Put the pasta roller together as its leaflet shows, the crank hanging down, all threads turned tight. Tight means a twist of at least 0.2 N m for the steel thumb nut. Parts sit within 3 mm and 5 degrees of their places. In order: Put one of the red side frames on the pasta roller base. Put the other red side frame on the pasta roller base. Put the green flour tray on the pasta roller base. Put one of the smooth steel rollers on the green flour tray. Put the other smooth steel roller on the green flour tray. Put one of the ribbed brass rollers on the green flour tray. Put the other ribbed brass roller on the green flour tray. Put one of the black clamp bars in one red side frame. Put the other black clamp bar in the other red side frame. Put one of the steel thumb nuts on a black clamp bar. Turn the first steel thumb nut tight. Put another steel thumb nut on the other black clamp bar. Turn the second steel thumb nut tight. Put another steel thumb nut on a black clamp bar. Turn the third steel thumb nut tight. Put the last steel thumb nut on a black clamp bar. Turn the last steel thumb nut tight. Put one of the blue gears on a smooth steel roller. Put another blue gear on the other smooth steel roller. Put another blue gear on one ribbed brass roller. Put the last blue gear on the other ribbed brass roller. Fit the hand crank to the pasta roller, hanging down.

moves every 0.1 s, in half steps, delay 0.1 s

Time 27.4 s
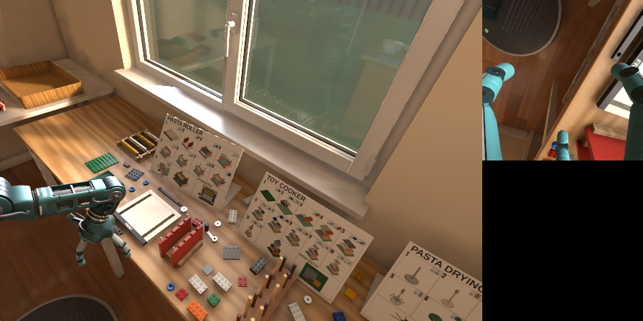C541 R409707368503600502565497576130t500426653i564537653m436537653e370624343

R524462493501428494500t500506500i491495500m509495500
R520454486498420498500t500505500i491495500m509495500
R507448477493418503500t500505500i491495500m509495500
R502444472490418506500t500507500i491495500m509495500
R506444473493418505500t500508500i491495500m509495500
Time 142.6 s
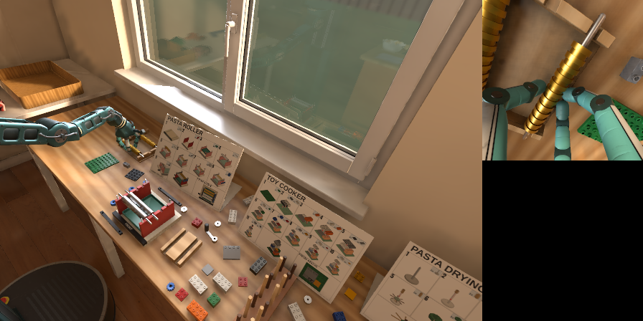C541 R377722517500600500436500423016t500467652i506503652m492504649e344650443

R500498500t500531485i468481468m529484474
R500488500t500531485i468481469m527484476
R500476500t500531485
R498468500500502500500
R495466493500508502500
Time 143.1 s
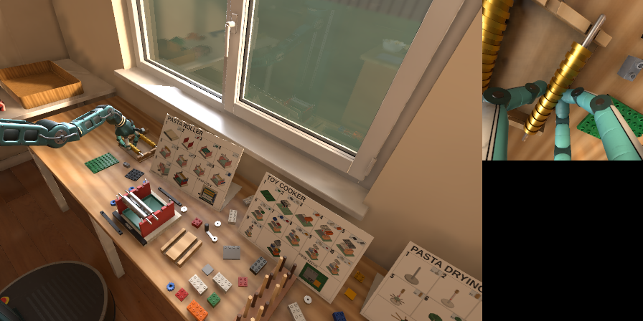C541 R377720517500600500436500423012t500468652i505503651m495503648e344651442

R487468477500524502500
R481476457497544503500
R483478445495556505500
R492476443494564507500
R500476443496568509500
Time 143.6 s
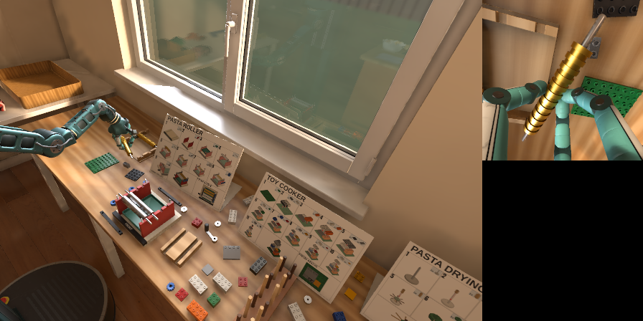C541 R373712506495600498411495456012t500468652i505503651m495503648e340659436

R504478444496568509500
R508478444498570508500
R510478447498570508500
R512478447498570510500
R515476450502568509500
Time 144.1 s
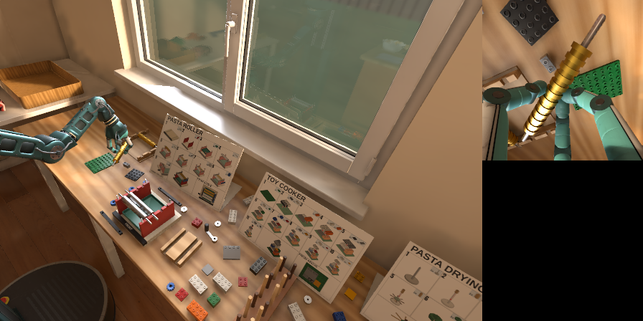C541 R374707493488599502401487512012t500468652i505503651m495503648e341662433

R529478461511564505500
R544476477519562498500
R557472490528558494500
R566468496537556490500
R571464495541554491500
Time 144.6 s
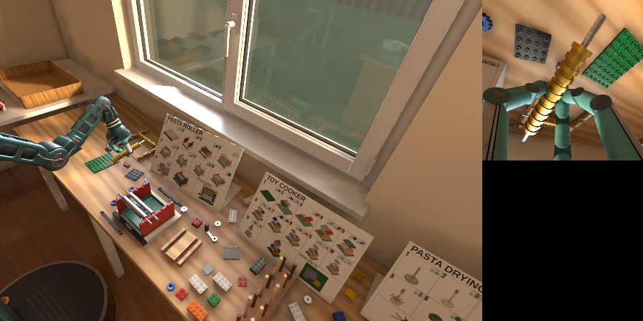C541 R387700487497595531427477564012t500468652i505503651m495503648e347666426

R569460493541554491500
R563460491543554493500
R557458490544554497500
R552456487545554500500i468482470
R548454486547552502500
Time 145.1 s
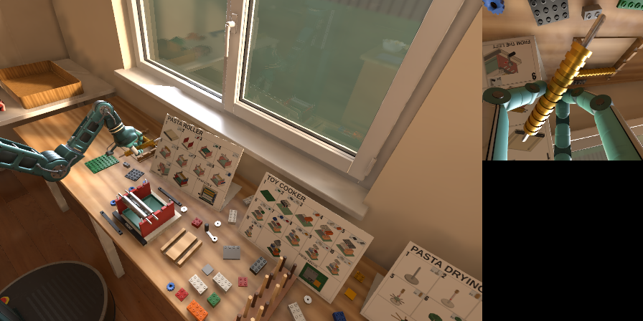C541 R404690486522578559459453578012t500468652i505503651m495503648e350669419

R541454482548552506500
R536454483547552510500
R531458482546550514500
R527458479548550517500
R522462476545550520500
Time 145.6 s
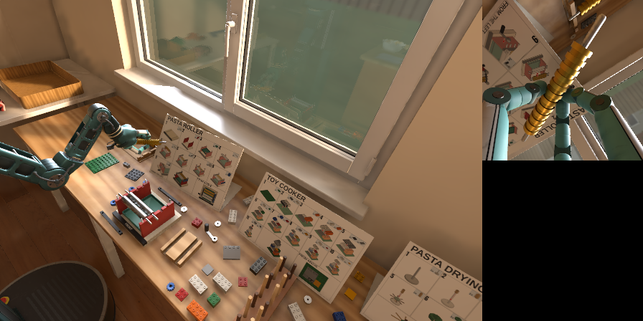C541 R415677482549552570500420559012t500468652i505503651m495503648e352672412

R516468475544550524500
R512472474543548528500
R510478472543548530500
R507484467538550533500
R506490462535550534500
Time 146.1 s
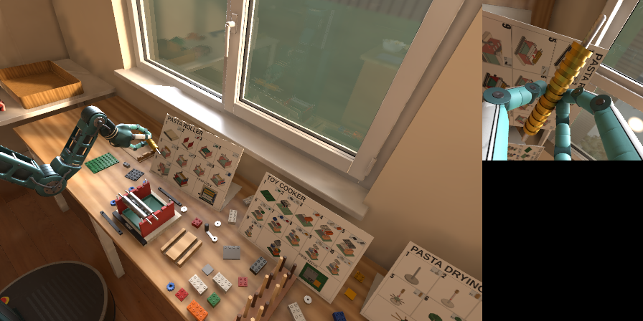C541 R419669473570541559544411509012t500468652i505503651m495503648e352675407

R507496461531552534500
R508502457529554535500
R510506453525556534500i468482471
R511510449519560533500
R514514446516562530500
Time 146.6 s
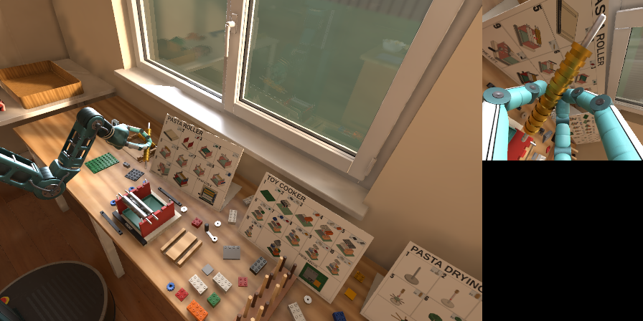C541 R422671461579553530561432460012t500468652i505503651m495503648e353675405

R519518443512562527500
R521520441508564526500
R524522440505566526500
R524524440503566525500
R524524440501566523500
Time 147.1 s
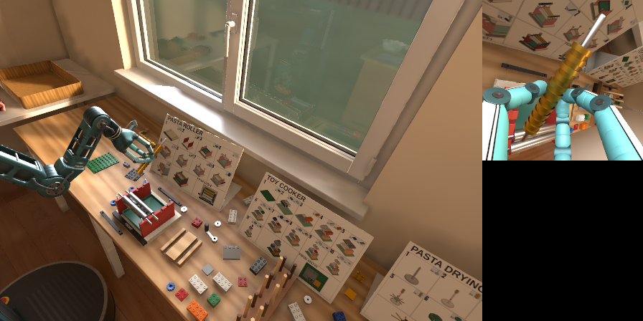C541 R428677443569571488540449424012t500468652i505503651m495503648e358672406

R523522442497564522500
R521522441497564522500
R519524441495566523500
R514524444495566523500
R512520447493564523500
